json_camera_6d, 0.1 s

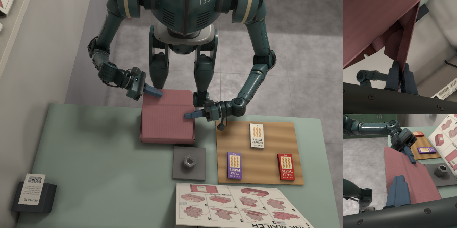R -49 -79 962, 86 35 37, -8 81 -58, 0. L 65 6 1002, -98 17 7, -2 26 -96, 7. Base. Camera 1063, 0 -38 -93
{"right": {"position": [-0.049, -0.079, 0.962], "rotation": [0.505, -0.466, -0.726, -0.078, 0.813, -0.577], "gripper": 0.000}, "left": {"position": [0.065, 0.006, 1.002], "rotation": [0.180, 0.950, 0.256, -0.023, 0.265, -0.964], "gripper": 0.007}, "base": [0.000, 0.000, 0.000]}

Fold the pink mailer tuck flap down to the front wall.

{"right": {"position": [-0.048, -0.088, 0.987], "rotation": [0.487, -0.367, -0.793, -0.153, 0.858, -0.491], "gripper": 0.000}, "left": {"position": [0.066, 0.007, 1.003], "rotation": [0.178, 0.948, 0.264, -0.015, 0.271, -0.962], "gripper": 0.000}, "base": [0.000, 0.000, 0.000]}
